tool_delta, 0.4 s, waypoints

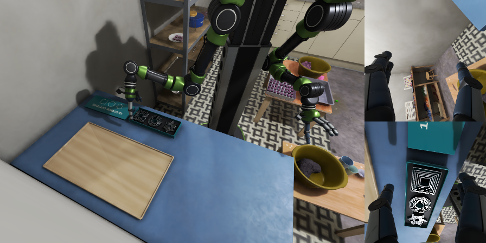R -268 726 701, 1 100 -1, 14 0 99, 126, tips 0 -75 145, 12 74 147, -12 74 147. L 678 671 464, 16 32 -93, -5 95 31, 126, tips 0 75 145, 12 -74 147, -12 -74 147. Base. Camera 1612, 1 77 64, 100 -1 0

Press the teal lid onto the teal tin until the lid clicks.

R661544500500501522500t500500500i500500500m500500500 L500500500500500500500 B500500500
